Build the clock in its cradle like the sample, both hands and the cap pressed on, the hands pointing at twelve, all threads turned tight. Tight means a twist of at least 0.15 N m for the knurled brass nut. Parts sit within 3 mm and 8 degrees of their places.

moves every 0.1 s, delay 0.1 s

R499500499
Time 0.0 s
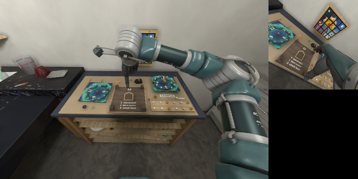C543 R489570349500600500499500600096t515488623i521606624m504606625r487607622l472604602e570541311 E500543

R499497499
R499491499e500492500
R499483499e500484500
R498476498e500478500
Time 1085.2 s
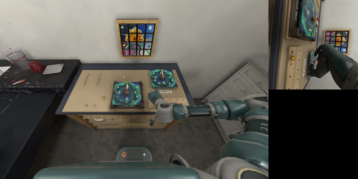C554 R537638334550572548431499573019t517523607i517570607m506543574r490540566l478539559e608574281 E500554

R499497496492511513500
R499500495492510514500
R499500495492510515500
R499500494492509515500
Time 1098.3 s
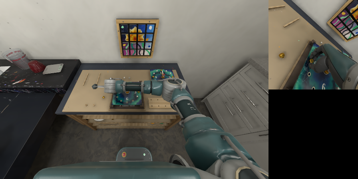C554 R461647353500600500499500600015t515531624i524560625m506561625r490543556l478542551e544588314 E500554

Ri500511500l500499503
R499496499t500495500i500509500r500498507l501498506
R499492499t500498500i499503500m500503500
R499488499r500500503l500500503
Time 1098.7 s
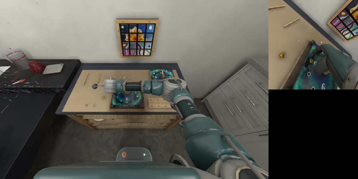C554 R461647353500600500499500600033t515523624i524572625m506571625r490541562l479540556e544588314 E500554

R500488499i500499500r500500502l500500502
R500490499r500500502
R499494499m500499500
Rr500500501l500500501
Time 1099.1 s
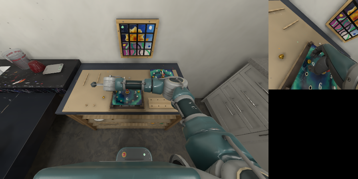C554 R461642353500600500499500600034t515522624i524571625m506572625r490541565l479540559e544586315 E500554

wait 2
Rt500499500i499502500
Rt500492502i498510502m499491494
Rt500480502i496522502m499480479
Rt500472499i495527499m500475461
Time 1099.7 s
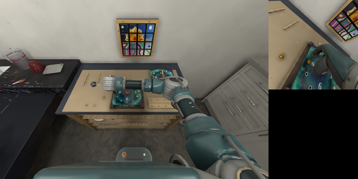C554 R461642353500600500499500600039t515517626i523579627m506564621r490541566l478540559e544586315 E500554

Rt500475497i494522496m500483463
Rm501494474
Ri497505498m501499490
Rm500500495
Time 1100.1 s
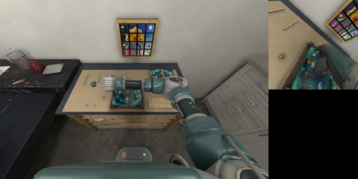C554 R461642353500600500499500600070t515489623i516605624m506543578r490541566l478540559e544586315 E500554

hold
B503502500
B512507500
R499500500 B524514501
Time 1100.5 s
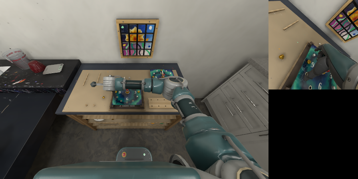C554 R461642354500600500499500600071t515488623i515606624m506543575r490541566l478540559e543586316 E500554

B533519501
B533519502
B524513501
hold
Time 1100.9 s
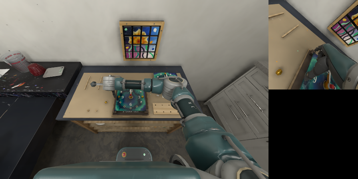C554 R461643353501600499499501600071t515488623i515606624m506543575r490541566l478540559e545586312 E500554

hold
hold
hold
hold
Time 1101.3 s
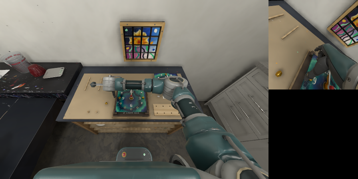C554 R461642353500600500499500600071t515488623i515606624m506543575r490541566l478540559e544586315 E500554

hold
hold
hold
hold
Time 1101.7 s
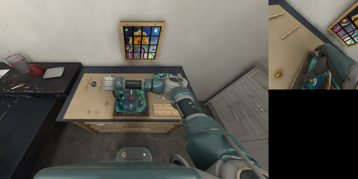C554 R461642353500600500499500600071t515488623i515606624m506543575r490541566l478540559e544586314 E500554

hold
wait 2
R497502496500502499500t500501500i500496501
R494504493500503498500t500506501i500487502
R491506490500504498500t500511501i500483497
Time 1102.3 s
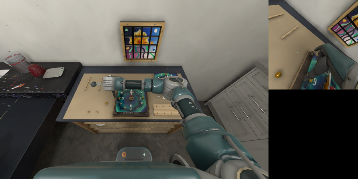C554 R460643353501600500501500600069t515489623i515603624m506543575r490541566l478540559e542587314 E500554

R490506490500505497500t500513500i500486493
R490507489500505497500t500512495i500489486
R489508488500506497500t500512489i501489487
R488510487500506497500t501512484i501489491
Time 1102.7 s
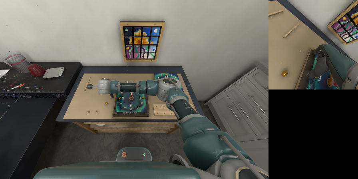C554 R457645349505600499508500600041t515506621i515581614m506543575r490541566l478540559e535589313 E500554

R487510486499507496500t501510487i501491496
R487510486499507496500t501511493i500498499
R487510485499507496500t500504499i500499499
R487510485500507496500t500502499i501495499m500500498
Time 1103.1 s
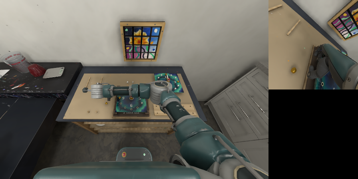C554 R453649344509600498516501599024t516518607i517572608m506543575r490541566l478540559e528591312 E500554

R488510486500507497500t500499499i500498500m500501500
R489510487499506497500t500501499
R490508489499505497500t500504499i500497499m500500499r500500499l501500499
R491507490499505497500t500501500i500501500m501500500r500500501l501499500
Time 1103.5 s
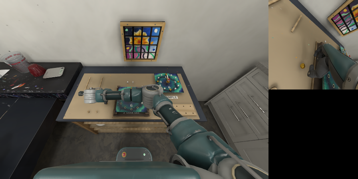C554 R448654338514599496527501596021t516521606i517570607m506544574r490541566l478540559e517595307 E500554

R492507490500505498500t500501500i500499500r500500501
R493506491500504498500t501501501i500502501m500500501l500500501
R494505493500503498500
R495504494500503498500e488498496
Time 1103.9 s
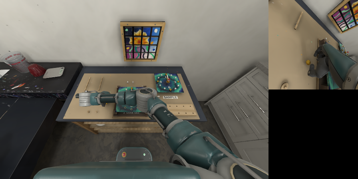C554 R445656335516598494532500595019t516523606i517569607m507544574r490540566l479539559e512596305 E500554

R496503495500503499500
R497501497
R499501498
hold
